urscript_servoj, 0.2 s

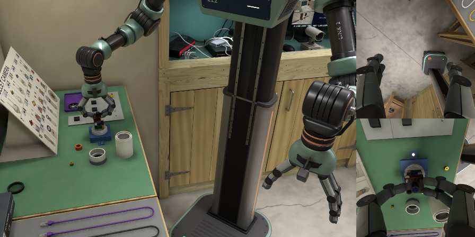R joints -14 35 101 35 -86 -134, 346 -400 930, -2 2 -100, -76 65 3, 30, tips 0 -26 129, 12 21 130, -12 21 130. L joints 18 27 96 29 -114 93, 489 383 1089, 0 0 -100, 0 -100 0, 126, tips 0 75 145, 12 -74 147, -12 -74 147. Torso joints 931. Base. Camera 1096 472 1627, -70 -48 -53, -58 82 3
servoj([-0.2396, 0.6073, 1.7555, 0.6117, -1.4989, -2.3301]) # right
rq_move(195) # right
set_thumb([0.000, -0.026, 0.129]) # right
set_index([0.012, 0.021, 0.130]) # right
set_middle([-0.012, 0.021, 0.130]) # right
servoj([0.3207, 0.4778, 1.6829, 0.4991, -1.9909, 1.6270]) # left
rq_move(0) # left
set_thumb([0.000, 0.075, 0.145]) # left
set_index([0.012, -0.074, 0.147]) # left
set_middle([-0.012, -0.074, 0.147]) # left
set_torso([0.931])
set_base([0.000, 0.000, 0.0000])

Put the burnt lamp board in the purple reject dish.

servoj([-0.2420, 0.6193, 1.7681, 0.6224, -1.5057, -2.3207]) # right
rq_move(227) # right
set_thumb([0.000, -0.023, 0.128]) # right
set_index([0.012, 0.018, 0.129]) # right
set_middle([-0.012, 0.019, 0.129]) # right
set_base([0.000, 0.000, 0.0004])
